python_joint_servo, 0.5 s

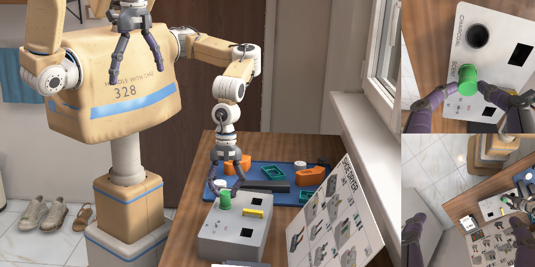R joints 164 4 -143 80 -85 77 40, 342 -226 1364, 0 0 -100, 0 100 0, 126, tips 0 -74 146, 0 74 147. L joints 88 1 -100 79 -68 -6 26, 416 21 962, 13 -17 -98, 78 63 0, 25, tips 0 20 145, 0 -21 146. Torso joints 605. Base. Camera 1117 -924 1626, -60 71 -38, 77 64 -1
right.servo_j([2.858, 0.067, -2.498, 1.393, -1.478, 1.346, 0.707])
right.gripper.move(0.126)
right.move_thumb(0.000, -0.074, 0.146)
right.move_index(0.000, 0.074, 0.147)
left.servo_j([1.527, 0.022, -1.750, 1.380, -1.192, -0.109, 0.460])
left.gripper.move(0.025)
left.move_thumb(0.000, 0.020, 0.145)
left.move_index(0.000, -0.021, 0.146)
torso.move(0.605)
base.move(0.000, 0.000, 0.000)

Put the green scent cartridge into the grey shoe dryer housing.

left.servo_j([1.502, 0.016, -1.766, 1.358, -1.168, -0.124, 0.441])
left.gripper.move(0.010)
left.move_thumb(0.000, -0.007, 0.132)
left.move_index(0.000, 0.019, 0.124)
